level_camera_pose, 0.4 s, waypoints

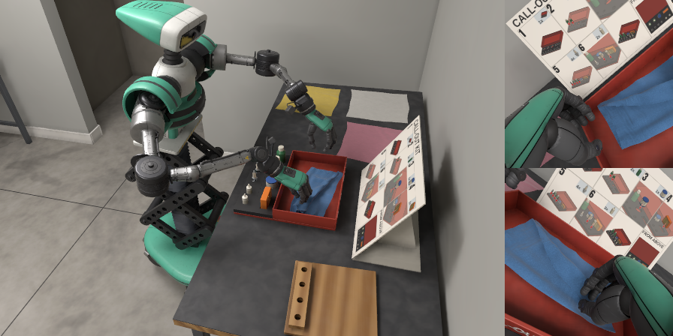R 114 935 1003, 17 98 3, 95 -16 -28, 5, tips 15 37 124, 21 57 125, 4 57 125, -12 57 122, -27 59 109. L 200 867 1181, -2 100 -9, -90 2 44, 30, tips 15 -24 125, 21 -69 125, 4 -69 126, -12 -70 121, -28 -72 110. Base. Camera 975, -3 63 78, 100 5 0
R528734501517598503595484472005t500500500i500500500m500500500r500500500l500500500 L550717545498600491410502544030t500500500i500500500m500500500r500500500l500500500 B500500500

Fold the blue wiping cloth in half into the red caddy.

R528736501517599504595485472005 L550717545498600492410501543030t500499500i500501500
